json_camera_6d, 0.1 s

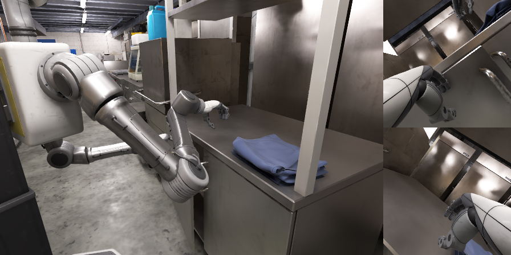R 119 -28 997, 41 71 57, 66 -66 35, 49, tips 13 18 134, 24 83 135, 6 83 135, -12 84 131. L -104 130 1242, 60 65 47, -71 70 -6, 48, tips 13 -19 134, 25 -83 135, 6 -83 135, -11 -84 131. Base. Camera 1280, -2 -95 -32
{"right": {"position": [0.119, -0.028, 0.997], "rotation": [-0.624, -0.238, 0.744, 0.665, -0.663, 0.345], "gripper": 0.049, "thumb": [0.013, 0.018, 0.134], "index": [0.024, 0.083, 0.135], "middle": [0.006, 0.083, 0.135], "ring": [-0.012, 0.084, 0.131]}, "left": {"position": [-0.104, 0.130, 1.242], "rotation": [0.369, 0.293, -0.882, -0.711, 0.700, -0.065], "gripper": 0.048, "thumb": [0.013, -0.019, 0.134], "index": [0.025, -0.083, 0.135], "middle": [0.006, -0.083, 0.135], "ring": [-0.011, -0.084, 0.131]}, "base": [0.000, 0.000, 0.000]}

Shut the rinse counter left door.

{"right": {"position": [0.119, -0.028, 0.997], "rotation": [-0.624, -0.237, 0.744, 0.664, -0.663, 0.346], "gripper": 0.049, "thumb": [0.013, 0.018, 0.134], "index": [0.024, 0.083, 0.135], "middle": [0.006, 0.084, 0.135], "ring": [-0.012, 0.083, 0.131]}, "left": {"position": [-0.099, 0.129, 1.244], "rotation": [0.369, 0.292, -0.883, -0.710, 0.702, -0.065], "gripper": 0.048, "thumb": [0.013, -0.018, 0.134], "index": [0.025, -0.083, 0.136], "middle": [0.006, -0.083, 0.135], "ring": [-0.011, -0.084, 0.131]}, "base": [0.000, 0.000, 0.000]}
